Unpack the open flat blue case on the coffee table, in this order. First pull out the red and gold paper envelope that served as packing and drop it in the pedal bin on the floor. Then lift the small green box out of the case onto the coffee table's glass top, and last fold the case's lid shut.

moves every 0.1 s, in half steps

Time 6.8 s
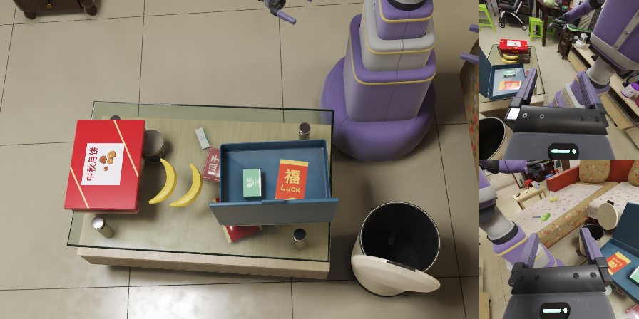C568 R520830490581507442442509419068e516790544 L615817453408507539538491592068e671800488

R501498502500500500492 L501498502
R499508480504504503500
R493520449509512504500
R490528422514518504500
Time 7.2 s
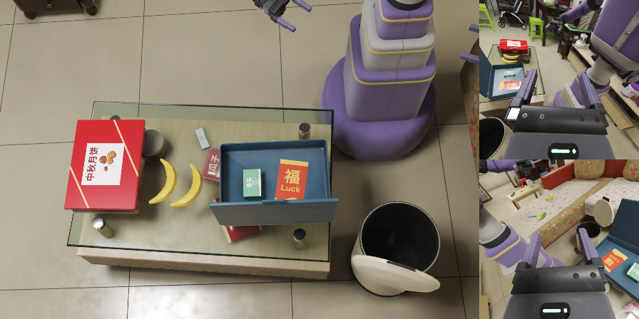C568 R519833483578511438437511423060e515792542 L615817453408507539538491592068e671800488

R489534404517522507500
R490534396519524510500
R492530396519524510500 L502500504
R493526395520526512500
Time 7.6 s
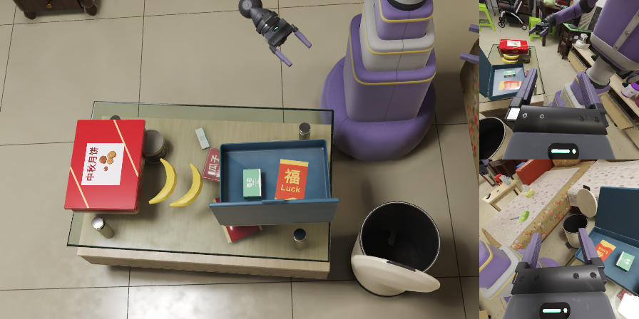C568 R517841459565525429424517437060e514797532 L615817453408507539538491592068e671800488

R494520392523528513500
R494512396523528513500
R494506404521530514500
R492500413519532515500
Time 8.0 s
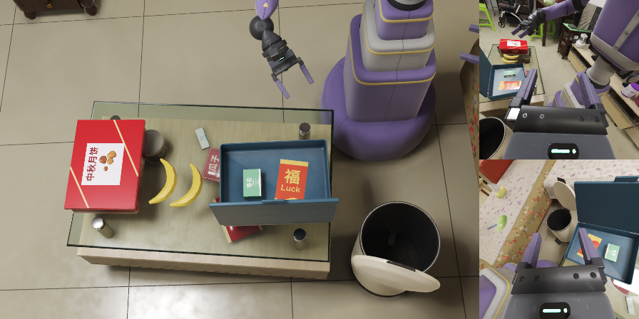C568 R516844436546543422411518457060e510797522 L615817453408507539538491592068e671800488

R490494426519532515500
R490490447516528512500
R491488466510522510500
R497488477509518509500
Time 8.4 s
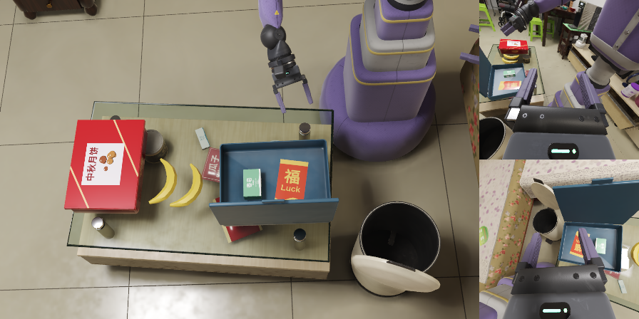C568 R514842425527555421404514477060e503789512 L615817453408507539538491592068e671800488

R499488480508518507500
R499488485506514506500
R491490496506514506500
R488494502506514506500
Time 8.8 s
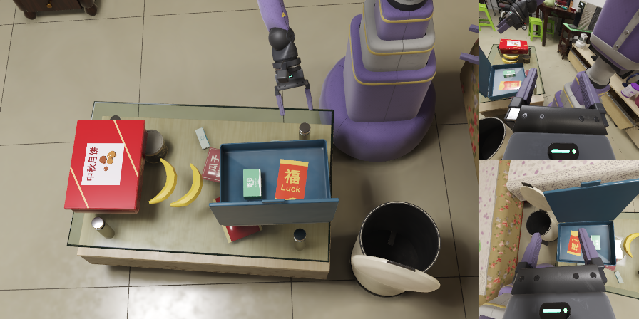C568 R513840421515559420401511489060e498775501 L615817453408507539538491592068e671800488

R488494502507512505500
R493496499506512503500
R495492496506514506500
R495486498509522509500
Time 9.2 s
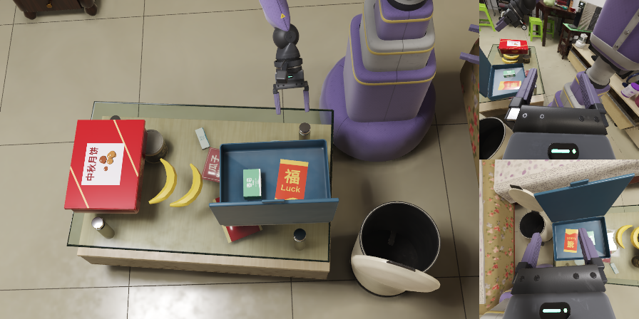C568 R511838420504563422400507501060e498771498 L615817453408507539538491592068e671800488

R493484504512526509500
R495486507512522509500
R499490507508516507500
R502494504
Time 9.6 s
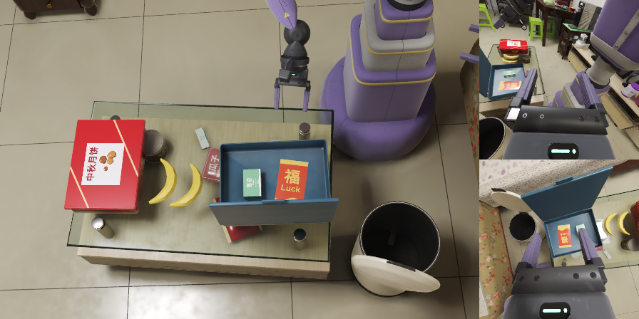C568 R510836421489568427401501515060e497768496 L615817453408507539538491592068e671800488

hold
R501498502
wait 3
R502498504
R503496505
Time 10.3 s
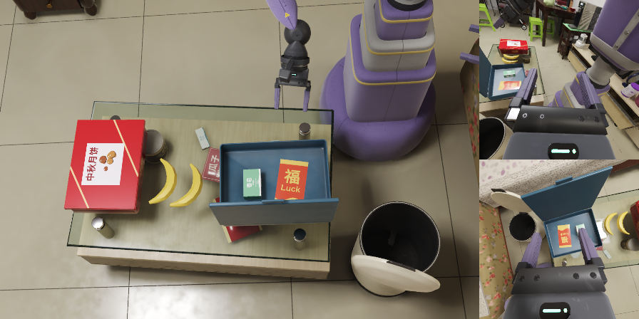C568 R510835421489568428401500516060e497768496 L615817453408507539538491592068e671800488

hold
R504498503
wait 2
R501502502 L501502502
R501508502e502512495 L502508504e495510496
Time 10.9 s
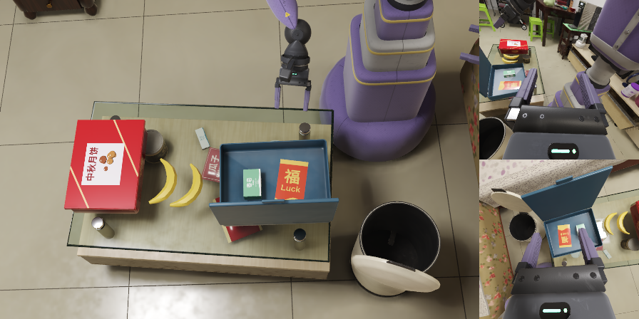C568 R510835421489568428401500516060e497768496 L615817453408507539538491592068e671800488

R501514502e501520497 L502514504e496520497
R502520504e501528497 L501520502e496528497
R502526504e501534497 L501526502e498532496
R501534502e500540496 L502534504e498538496
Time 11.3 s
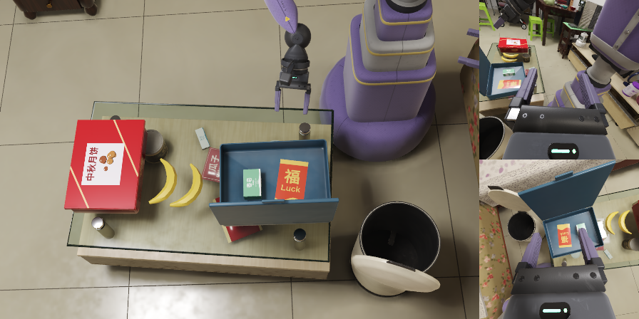C568 R510840421489568428401500516060e497773496 L615822453408507539538491592068e671806488

R501540502e502544495 L504540503e496542497
R503544501e501546493 L501546502e494544494
R502548504501500502500e502548492 L501548502e494544494
R502542504e502546495 L501542502e497544495
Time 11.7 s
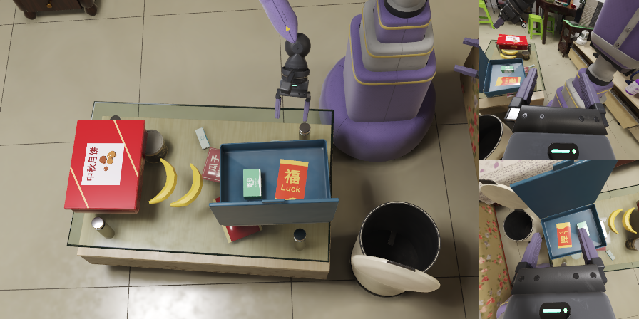C568 R510851421488568428401500516060e497783496 L615832453408507539538491592068e670816488

R502540504e500544496 L501540502e498544496
R501538502e500542496 L502538504e500544496
R501542502e500544496 L502540504e500544496
R501542502e500544496 L501542502e500544496
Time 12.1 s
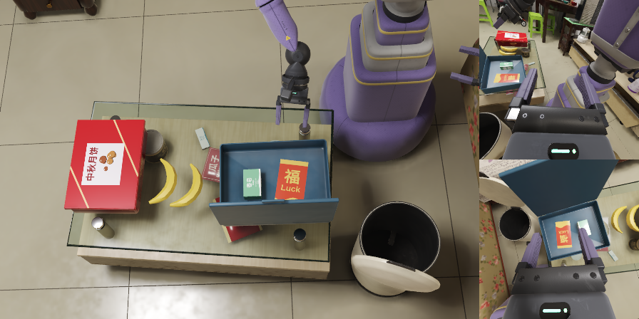C568 R510860421488568428401500516060e497792495 L615842453408507539538491592068e671825488

R501540502e500544496 L501542502e500544496
R501540502e500544496 L501542502e498544496
R502538504e500542496 L502538504e500542496
R502536504e500540496 L502536504e500540496
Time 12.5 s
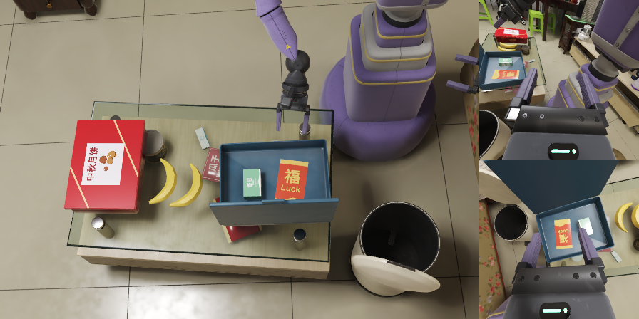C568 R510869421488568428401500516060e497802495 L615850453408507539538491592068e671835488

R501536502e500540496 L501536502e500540496
R501540502e500542496 L501540502e500542496
R502540504e500542496 L501540502e500542496
R501536502500500500500e500540496 L501538502e500542496
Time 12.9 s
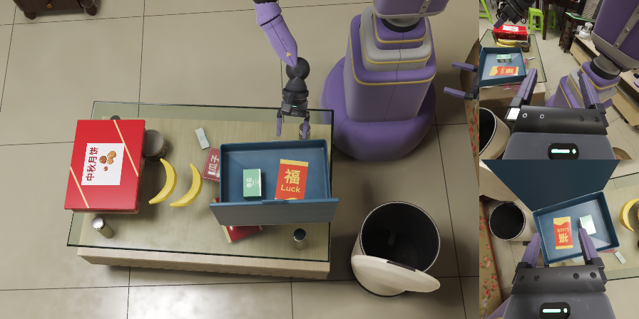C568 R510879421488568428401500516060e497810495 L615860453408507539538491592068e672844488

R501536502e500540496 L502536504e500542496
R501536502e500540496 L502536504e501540497
R502536504e499538494 L501536502e502540495
R502540504e501540493 L501540502e501542493
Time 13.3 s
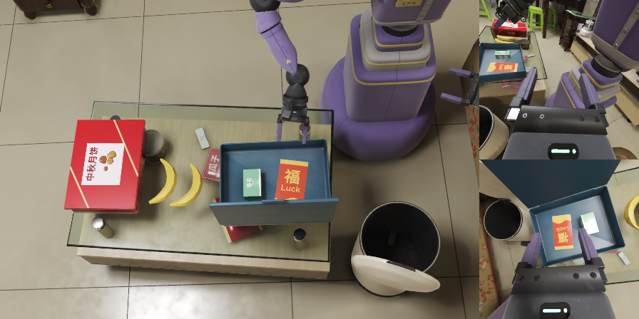C568 R510887421488569428401500516060e496818494 L615869453408507539538491592068e673853488

R501540502e499542494 L501540502e500542496
R501540502e499542494 L501540502e500542496
R501536502e499540494 L501538502e502542495
R501538502e499540494 L501538502e502542495
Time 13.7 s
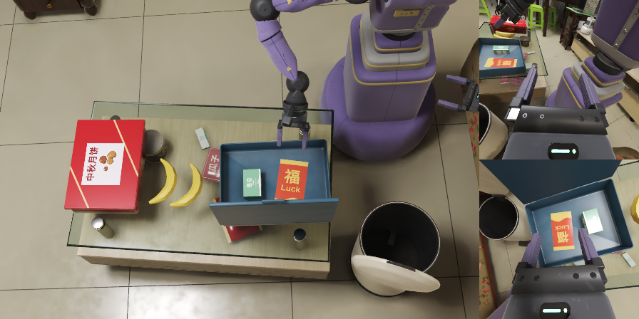C568 R510896421488569428401500516060e496827493 L615877453408507539538491592068e673862488

R501540502e501542493 L501540502503500501500e500542496
R501540502e501542493 L501540502e500542496
R501538502e499540494 L501538502500500500500e503542496
R501538502e499540494 L502540504e503542496
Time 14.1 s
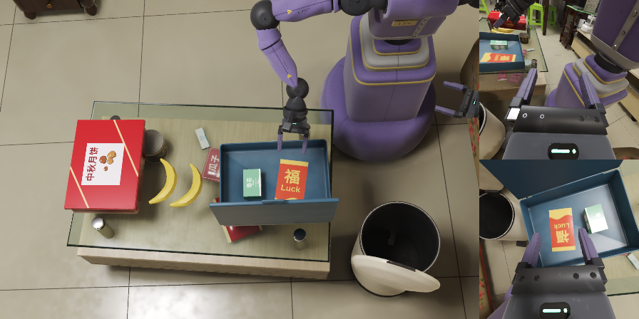C568 R510906421488569428401500516060e496835492 L615887453408506539538490592068e674872488

R501538502e499540494 L502538504e503542496
R501540502e501540493 L501538502e502542495
R501538502e501540493 L501538502e502542495
R501538502e501540493 L501540502e502542495
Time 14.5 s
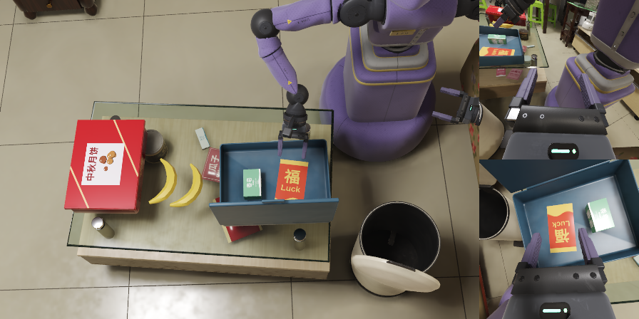C568 R510915421488568428401500516060e495844491 L615896453408507539538490592068e675881488

R502538504e500538491 L501540502e502542495
R501536502e500538491 L501538502498500501500e502542495
R500532500e499534494 L501534502e504540495
R501526502e499530494 L501526502e506538494
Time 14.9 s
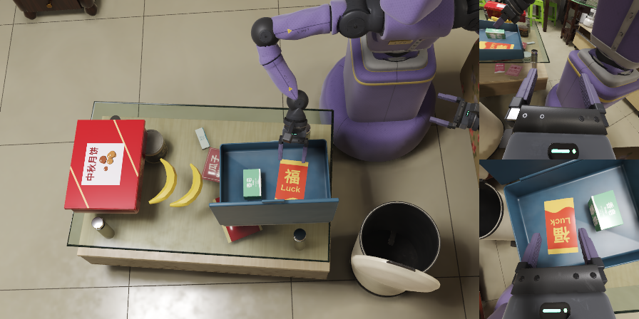C568 R510922421488569428401500516060e495851490 L615904453408507539538491592068e676890487

R501518502e500522496 L501518502e504528495
R501512502 L501514502e500516496
Le498508496
hold
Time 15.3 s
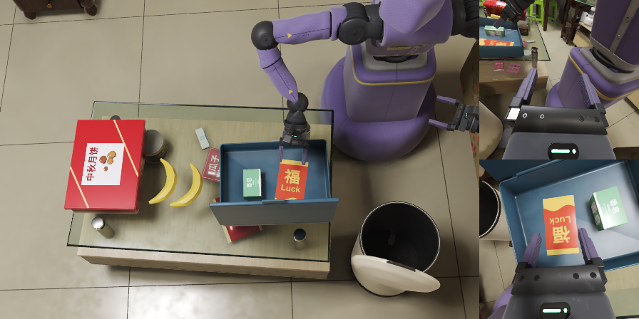C568 R510926421488568428401500516060e495854490 L615908453408507539538491592068e677894487

hold
hold
R499524485497500499500
R497550465
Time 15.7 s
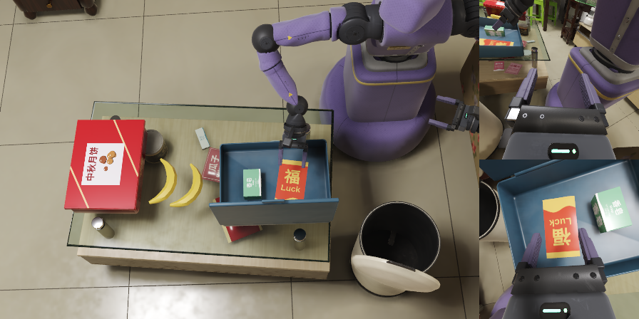C568 R510930418489568427401500516060e495856489 L615908453408507539538491592068e677894487

R498560458498500501500
R498562458e523578476
R498556467498502501500
R499548480
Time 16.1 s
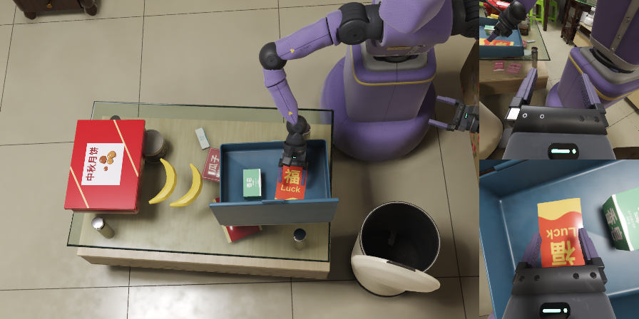C568 R509943410488567427401500516060e499871484 L615908453408507539538491592068e677894487

R499536489
R500524496
R500518500
R501514502
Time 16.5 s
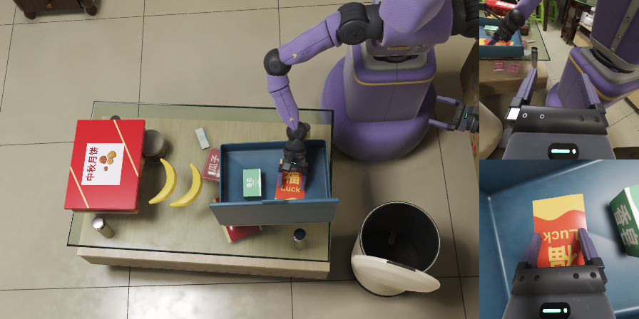C568 R509948408488567427401500517060e502877482 L615908453408507539538491592068e677894487

R501506502
hold
hold
R501506502500500500492
hold
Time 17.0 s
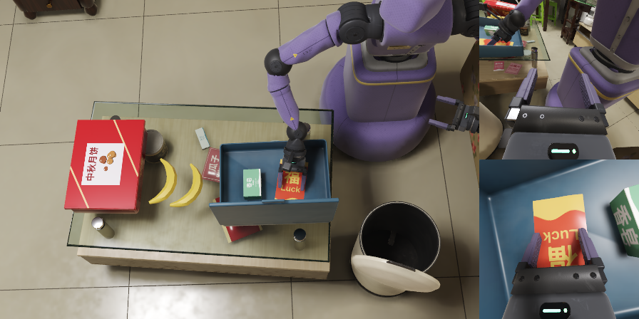C568 R509948408487566426401500517060e503878482 L616908453408506539538491592068e677894487

hold
R499506503502500499492
hold
R499508503502500499492
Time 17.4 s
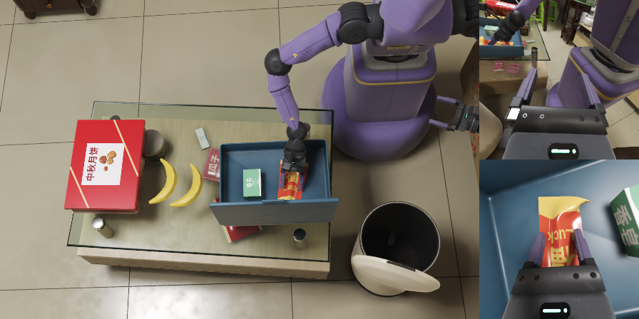C568 R509948408488566426401500516040e503878482 L616908453408506539538491592068e677894487

hold
R502508504502500499492
hold
R499508503502500499492
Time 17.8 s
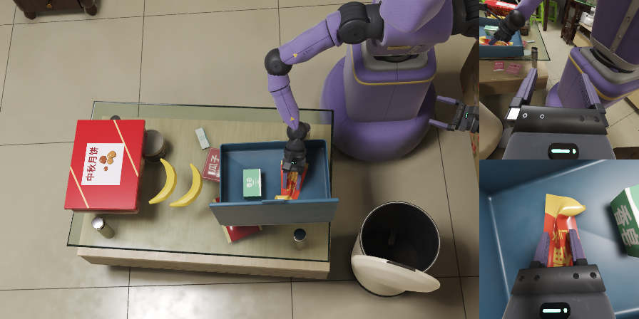C568 R509948408488566426401500516031e503878482 L616908453408506539538491592068e677894487

hold
R499508503502500499492
hold
R499506503502500499493
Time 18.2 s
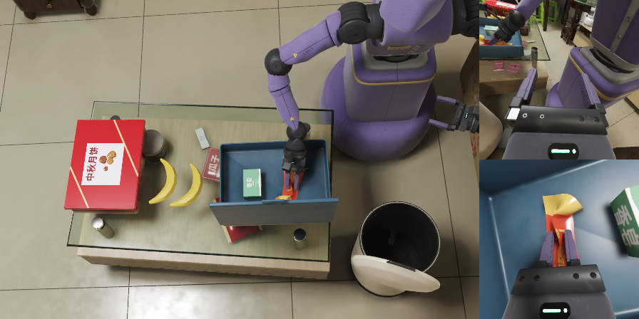C568 R509948408488566426401500516012e503878482 L616908453408506539538491592068e677894487

hold
R499506503503500501496
hold
R499506503502500499497
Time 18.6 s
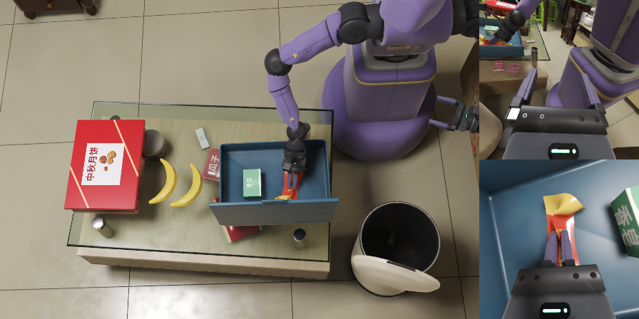C568 R509948408488566426401500516003e503878482 L616908453408506539538491592068e677894487

hold
hold
R500506504502500499497
hold
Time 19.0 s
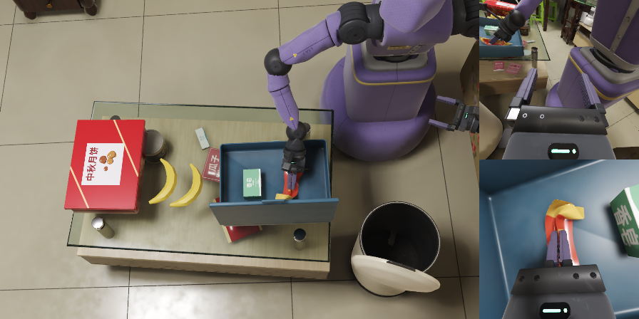C568 R509948408488566426401501516002e503878482 L616908453408506539538491592068e677894487

hold
R504488503
R508464502
R518438499498498501500
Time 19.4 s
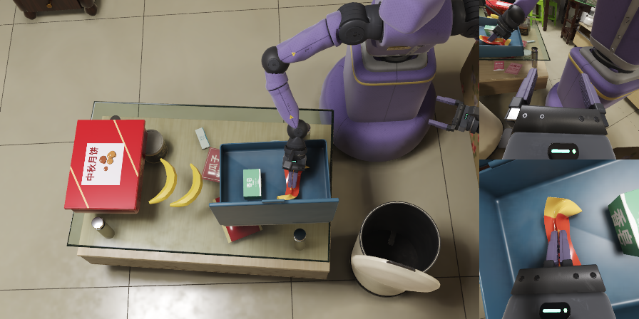C568 R510945408488567427401501516002e501875482 L615908453408507539538490592068e677894487

R529426498498496501500
R538428498498494501500
R540440499500492500500
R525466500
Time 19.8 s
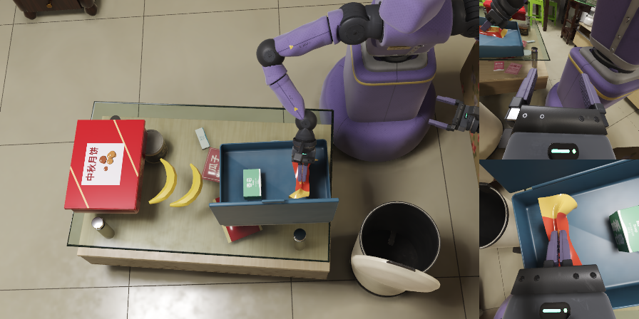C568 R517930408491567426401500512002e498866483 L615908453408506539538491592068e677894487

R510488502
hold
hold
R532480501498496501500
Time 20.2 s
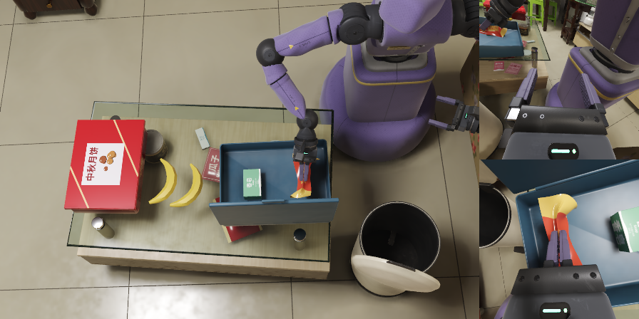C568 R519928408492566426401500511002e498866483 L615908453408507539538491592068e677894487

R567464498497492499500
R588466496497488499500
R600476492497486499500
R602488484497484499500
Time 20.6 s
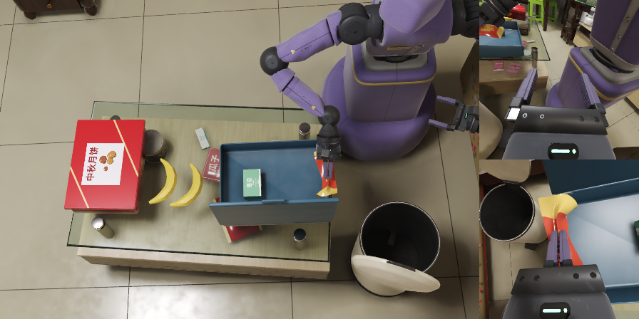C568 R536922407497565424400501504002e500870479 L615908453408507539538491592068e677894487

R602498475497484499500
R600504467497484499500
R596508460496484500500
R590512452496484500500
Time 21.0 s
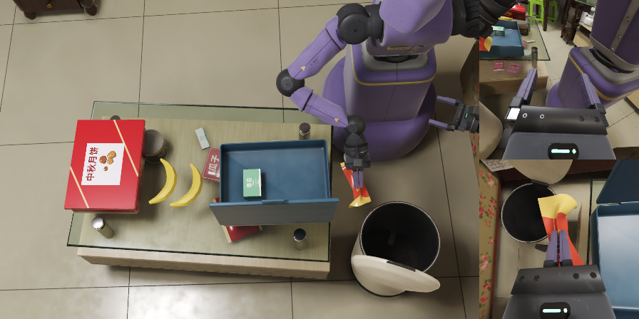C568 R561924397507564423400500491002e511882468 L615908453408507539538491592068e677894487

R585516443497484499500
R581518439497484499500
R577520436497484499500
R571524433497486499500
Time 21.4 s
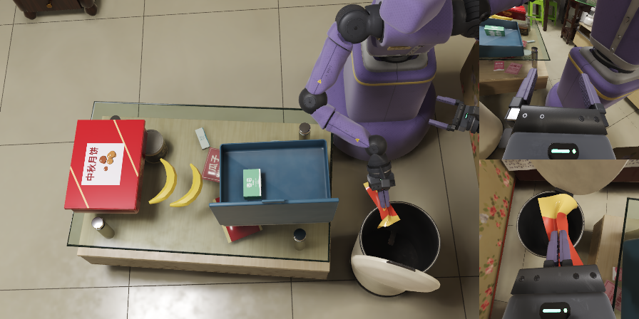C568 R579928383517563424402500479002e527888456 L616908453408507539538491592068e677894487

R566530433497488499500
R559538437497490499500
R548544442497492499500
R531546461
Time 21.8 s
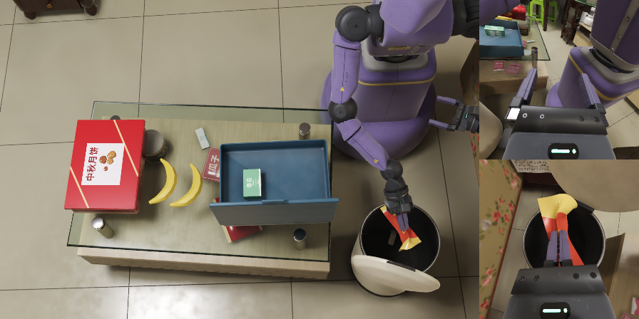C568 R592938369522562424404500472002e547888447 L616908453408506539538491592068e677894487

R515542481498498501500
R502524495
hold
hold
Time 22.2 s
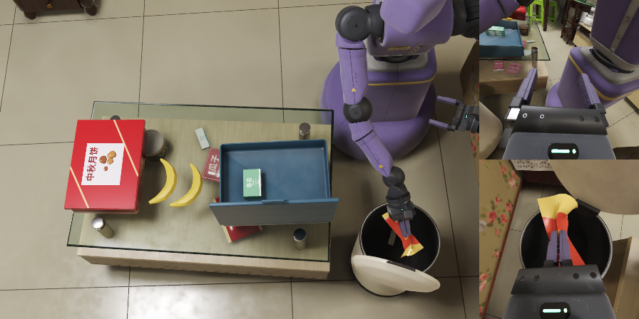C568 R593943367522561424404499471002e558887446 L616908453408506539538491592068e677894487

R497498506
R498498505499500498540
R498498505499500498540
R498498505500500500540
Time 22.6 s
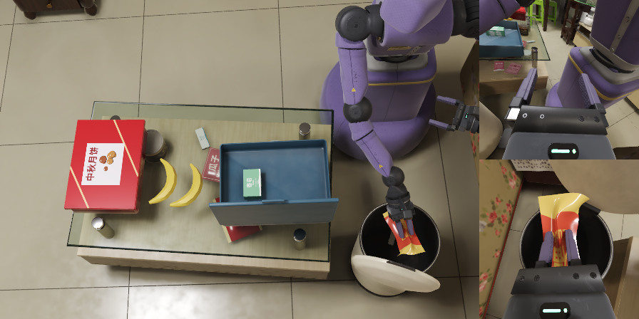C568 R593943367522561424404500472027e558887447 L616908453408506539538491592068e677894487

R498496505500500500540
R498496505500500500534
hold
hold
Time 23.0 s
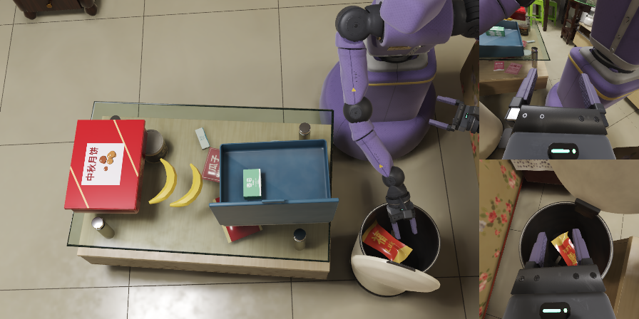C568 R593943367522561424404500472042e558887447 L616908453408506539538491592068e677894487

hold
hold
hold
hold
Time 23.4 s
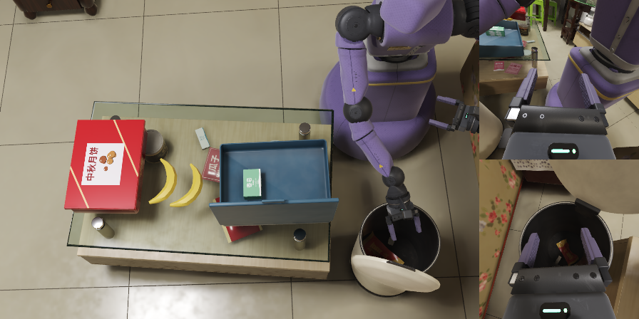C568 R593943367522561424404500472068e558887447 L616908453408506539538491592068e677894487

hold
hold
hold
hold
hold
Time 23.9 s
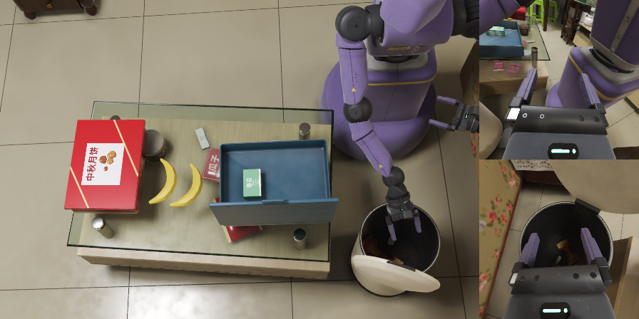C568 R593943367522561424404500472068e558887447 L616908453408506539538491592068e677894487

R495494507
hold
hold
hold
